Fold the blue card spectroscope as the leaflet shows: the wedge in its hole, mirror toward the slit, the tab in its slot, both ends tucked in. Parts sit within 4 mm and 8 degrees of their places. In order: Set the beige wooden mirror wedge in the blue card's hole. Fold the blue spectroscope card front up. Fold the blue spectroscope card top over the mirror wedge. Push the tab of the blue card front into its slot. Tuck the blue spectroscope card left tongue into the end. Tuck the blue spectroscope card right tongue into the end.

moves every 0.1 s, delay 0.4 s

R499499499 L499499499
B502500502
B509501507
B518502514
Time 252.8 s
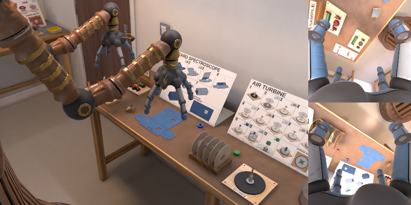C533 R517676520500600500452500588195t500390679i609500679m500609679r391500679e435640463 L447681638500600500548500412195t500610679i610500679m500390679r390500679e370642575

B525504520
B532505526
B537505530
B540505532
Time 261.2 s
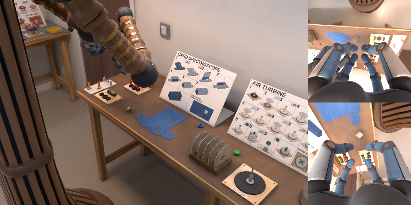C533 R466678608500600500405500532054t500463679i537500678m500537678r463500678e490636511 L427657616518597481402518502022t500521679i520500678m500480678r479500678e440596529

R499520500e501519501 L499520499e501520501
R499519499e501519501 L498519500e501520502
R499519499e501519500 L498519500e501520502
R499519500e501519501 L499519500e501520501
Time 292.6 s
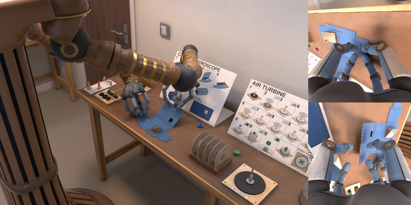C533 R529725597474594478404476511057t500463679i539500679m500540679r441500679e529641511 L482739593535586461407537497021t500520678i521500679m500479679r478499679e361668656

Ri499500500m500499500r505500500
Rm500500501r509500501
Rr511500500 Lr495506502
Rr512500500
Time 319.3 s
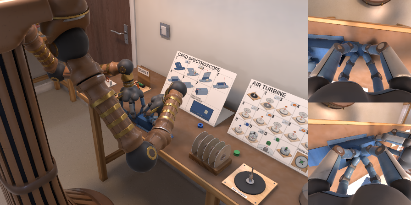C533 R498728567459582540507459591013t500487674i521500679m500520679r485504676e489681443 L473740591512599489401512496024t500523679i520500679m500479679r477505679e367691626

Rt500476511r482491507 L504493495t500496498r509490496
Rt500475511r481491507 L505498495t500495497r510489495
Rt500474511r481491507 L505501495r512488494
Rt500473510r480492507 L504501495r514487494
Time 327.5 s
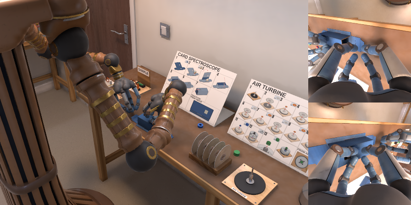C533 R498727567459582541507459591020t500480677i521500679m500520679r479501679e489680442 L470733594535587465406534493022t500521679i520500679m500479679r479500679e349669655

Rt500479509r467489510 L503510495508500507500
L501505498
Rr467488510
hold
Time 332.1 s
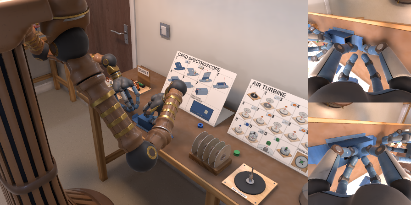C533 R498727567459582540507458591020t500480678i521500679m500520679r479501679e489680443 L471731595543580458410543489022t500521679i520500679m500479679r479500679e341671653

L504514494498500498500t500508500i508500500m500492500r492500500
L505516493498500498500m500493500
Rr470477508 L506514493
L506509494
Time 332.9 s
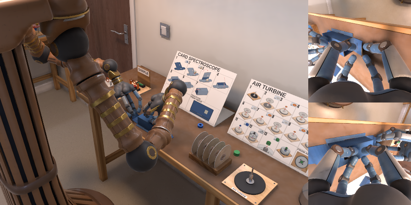C533 R498727567459582541507458591020t500480678i521500679m500520679r479501679e489680443 L473737592545578456411544488037t500528679i528500679m500472679r472500679e342675650

Rt500485507r471476507 L505499496498500498500
L503496496495500495500
L501493497492500491500r501500499
L501491498490500489500
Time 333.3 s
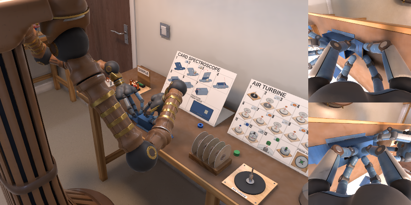C533 R498727567459582541507458591020t500480678i521500679m500520679r479501679e489680443 L475738589545578456411544488038t500529679i528500679m500471679r471500679e344676649

L502491499490500489500
L503491498493500492500t500499499
L504492496495500495500
Rr471475507 L505493495
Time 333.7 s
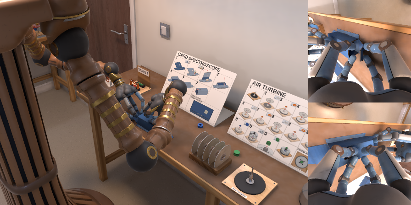C533 R498727567459582540507458591020t500481678i521500679m500520679r479501679e489680443 L477736588550571450415550485038t500529679i528500679m500471679r470500679e341677647

L506493495r501499500
L506494494
L504497495
L498501501501499501500
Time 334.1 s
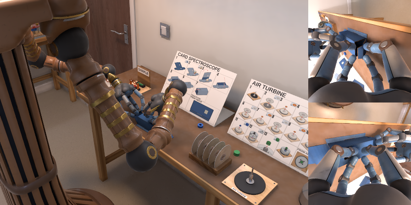C533 R498727567459582540507458591020t500481678i521500679m500520679r479501679e489680443 L478732586558558443421558479038t500529679i528500679m500471679r471500679e336679644

L493506506503500503500r503499499
Rr472474506 L491510508505500505500
Rt500485506 L491511508507500508500t500498500i498500500m500502500r501499500
L488505510509500509500t500496500i495500500m500505500r499500500
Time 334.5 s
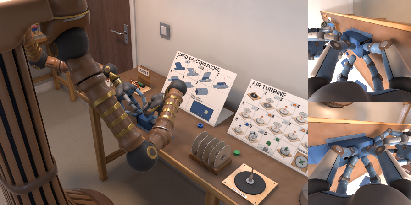C533 R498727567459582540507458591020t500481678i521500679m500520679r479501679e489680443 L480730584558557442421558478037t500528678i528500679m500471679r470501679e338680643

L486497513509500510500
L486491514509500510500t500496500i495500500m500505500
L489489511508500508500t500496500i496500500m500504500
Rt500486506r472474506 L494493505505500505500t500497499i494500498m500506498r506500498
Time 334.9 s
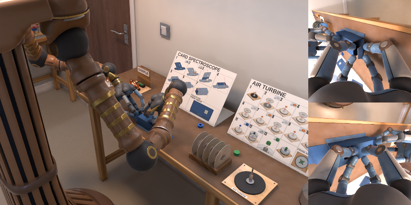C533 R498727567459582540507458591020t500481678i521500679m500520679r479501679e489680443 L477734588554566447417553482037t500528678i528500679m500472679r472500678e338678646

L499498501t500489494i483500490m500517490r519500491
Lt500499501i500500501m500500501r503500501
Li505500503m500495503r499500503
Rr472473506 Lr496500505
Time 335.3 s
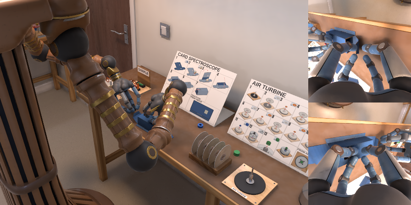C533 R498727567459582540507458591020t500480678i521500679m500520679r479500679e489680443 L471732593545577456411545488027t500523678i523500679m500477679r471500678e340672653

hold
L500500499
L502504498r501500500
Rr473473506 L503508496499501499500
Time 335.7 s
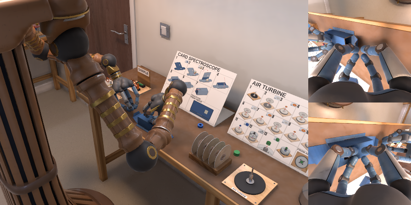C533 R498727567459582540507458591020t500480678i521500679m500520679r479501679e489680443 L471731594543580458410543489017t500519678i518500677m500482677r479500677e341671653

L504509495
L505507495
Rt500487506 L505505495499500499500
L504503495498499497500
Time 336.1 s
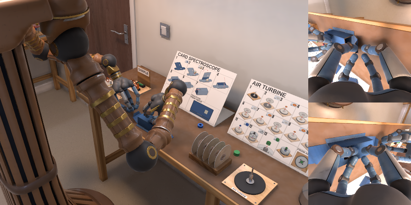C533 R498727567459582540507458591020t500480678i521500679m500520679r479500679e489680443 L471731594543580458410543489022t500521679i521500679m500479679r479500679e341671653

L504502495496500496500
L505501494494500495500
L505502495494500494500m500500501
Rr473472506 L504502496495500493500e492504495
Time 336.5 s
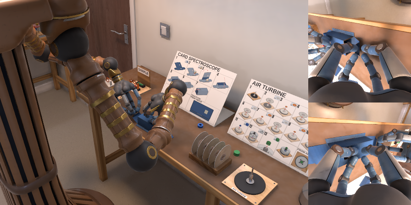C533 R498727567459582540507458591020t500480678i521500679m500520679r479500679e489680443 L473735592544579456411544489022t500521679i521500678m500479678r479500679e342673651

L504500495495500494500
L505500495495500495500t500497500i498500501m501502501r503500500
L506500494496500496500t500497499i497500499m501503499r504500498
L506499494497500497500t500492496i490500495m500510495r511500494
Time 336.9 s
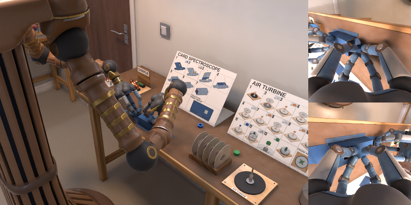C533 R498727567459582540507458591020t500480678i521500679m500520679r479500679e489680443 L475735590549573451414548486022t500521679i520500678m500479678r479500679e339676648

L505499495498500498500t500499500i498500500m500501500r501500500
Rr474472505 L504498496i501500500m499500500r499500501
L503497497t500499500i498500499m499503499r502500499
L503497497t500497498i495501497m499506497r505500497
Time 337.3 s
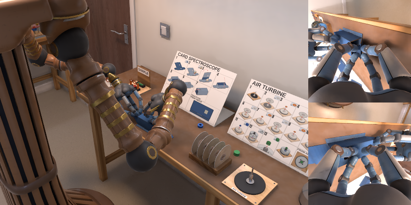C533 R498727567459582540507458591020t500480678i521500679m500520679r479500679e489680443 L477734588555564446418555481018t500518679i520500679m500481679r481500679e337677646

L503497497t500498498i497500498m499504498r503499498
L503496496t500500499i499500500m499502499
Rt500488506 L503496496
L504496496t500499499i498500499m499503498r504499498
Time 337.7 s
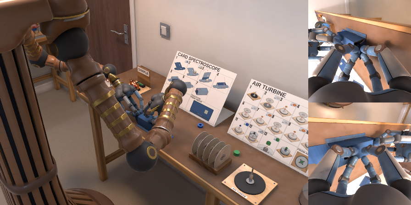C533 R498727567459582540507458591020t500480678i521500679m500520679r479500679e489680443 L479733586556562445419556480014t500517679i517500677m501484678r483501678e338678645

L505498495
L505499495m500502499
Lt500499500i498500499
Rr474473506 Lt500498500i498500499m501502499r505498498
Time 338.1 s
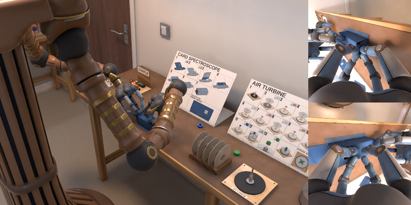C533 R498727567459582540507458591020t500480678i521500679m500520679r479500679e489680443 L480732585556562445419556480009t500515677i515500677m500486677r484501677e339679645

Lt500497499i497500498m501503498r506498497
Lt500496499i495500498m501504498r507498497
L501500498t500496498i494500497m501505497r507498496
Rt500487506 Li496499498m501504498r505499497
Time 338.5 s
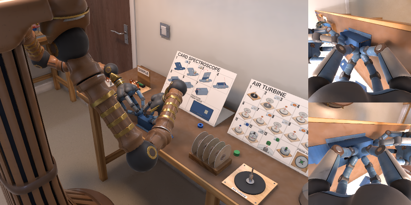C533 R498727567459582540507459591020t500481678i521500679m500520679r479500679e489680443 L481731584556562445419556480006t500514676i513500675m499489675r485502676e341679645

Lt500499499i498499499m501502499r503499498
L499498500i499500500m501501500r502499499
L496495503t500503501i503500502m501496502r498499501
R498510499 L493491506501500501500t500507502i507500503m500492503r494499502
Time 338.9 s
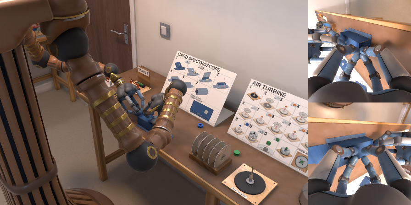C533 R498727567459582540507459591020t500481678i521500679m500520679r479500679e489680443 L481731584556562445419556480003t500513676i512501675m499490675r487501676e341679645

R498499498499502500500 L492487507502500502500t500507502i508500503m500491503r493499503
R498489498 L500481500504500504500t500505502
R499481497499502501500t500493503r476479505 L512473487506500507500
R505481493498501500500t500506498r483489503 L523474476508500509500e550499503
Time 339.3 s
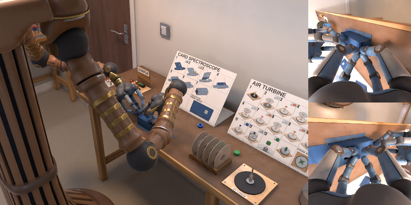C533 R498727567459582540507458591020t500480678i521500679m500520679r479499679e489680443 L480730584556562445419556480008t500515677i513500676m500487676r486501676e340679645

R514487484496500496500t500510495r506509499 L528486472509500508500r499500500e555512485
R521493478495500494500t500509496r520521496 L528497472508500508500e551522470
R526497474493500493500r521520495 L521507478506500507500e541516474
R528501471492500491500t500502499r514512496 L513514485505500505500
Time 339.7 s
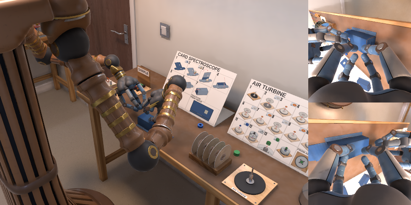C533 R498721567460582540509460591032t500468684i521500679m500520679r459474684e490680442 L481722584552568449416551483021t500521679i520500679m500480679r480500679e345676649

R527511472491500491500r507509497 L506512493504499502500
R525520475491500491500
R519530481491500491500
R512537487491500490500r500501500 L498500499500500500500
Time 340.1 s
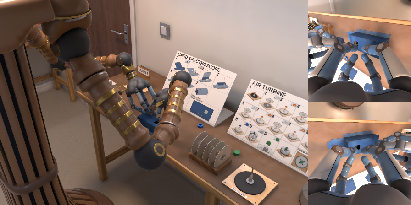C533 R509718556468589532505468595022t500479679i521500679m500520679r475493681e495673438 L493721572541581458409541490022t500521679i520500679m500479679r479500679e367682640

R505534494492500491500
R501526498494500494500 L499500500
R499515500497500496500
R498505500
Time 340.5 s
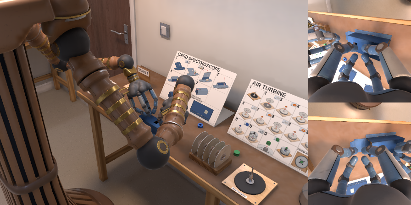C533 R519727546478595521502479598021t500479679i521500679m500520679r479500679e498668434 L494723571541582460409541490022t500521679i520500679m500479679r479500679e370682639

hold
hold
L499500500
hold
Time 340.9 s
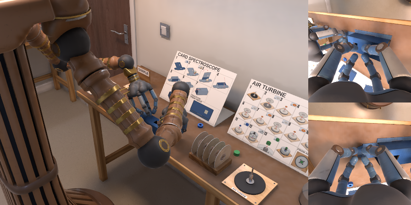C533 R521739544488598512500488599021t500480679i521500679m500520679r479500679e498669436 L494723571541582460409540490022t500521679i520500679m500479679r479500679e371682639

hold
R499500501 L498500501
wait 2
R499499500
hold
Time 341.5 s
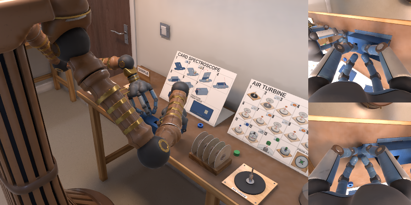C533 R521739544488598512500488599021t500480679i521500679m500520679r479500679e498669436 L494723571541582460409540490022t500521679i520500679m500479679r479500679e371682639

R499500500 L498500500
R499503500 L496500502
R498505501 L495501503
R498504502500501500500 L495501504
R496502503 L495501504
R493501505e504500505 L495502504
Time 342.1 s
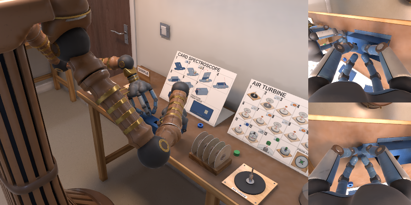C533 R521739544488598512500487599021t500480679i521500679m500520679r479500679e498669436 L494723571541582460409540490022t500521679i520500679m500479679r479500679e370682639

R491501507e504500506 L495504503
R491500508t500499501e501503507 L497508502
R491500507t500498501 L498512501
L499513500
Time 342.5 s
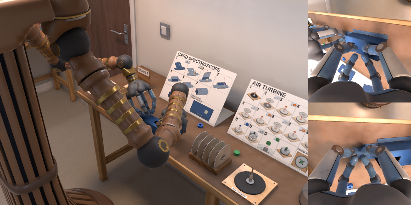C533 R520741545488598513501488599021t500480678i521500679m500520679r479500679e498670437 L492724573541582460409540490022t500521679i520500679m500479679r479500679e368682639

R496501502r502502500 L499513500
R496502502 Lt500506503
R495502504t500501500r504503499 L501510501t500509505r495505503
R494502504r505504498 Lt500511506r494506504
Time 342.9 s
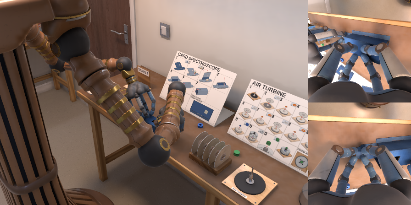C533 R518740548488599512502488599022t500479679i521500679m500520679r477498679e499671439 L491727573541582459409540490018t500517677i520500679m500479679r481498678e366683639

R494502504r506505498 Lt500513507r492507504
R494502504t500502499r507506498 Lt500514507r491507505
R494501504r507507497 Lt500516508r490508505
R494499504t500503498r508508497 Lt500517508r489508505
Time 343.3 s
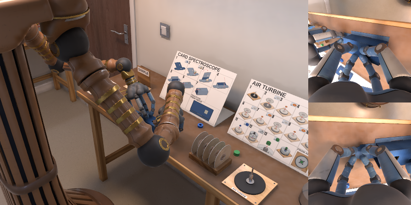C533 R517740548489599512502488599023t500478680i521500679m500520679r476497680e499671439 L491728573541582460409541490014t500513675i520500679m500479679r484496676e366683638

R494496504r509509496 Lt500518509r488508506
R493492505r511509496 Lt500519509r487509506
R493491506t500504498r512510494 Lt500521510r486509506
R493495506t500501500r514511493 Lt500522510
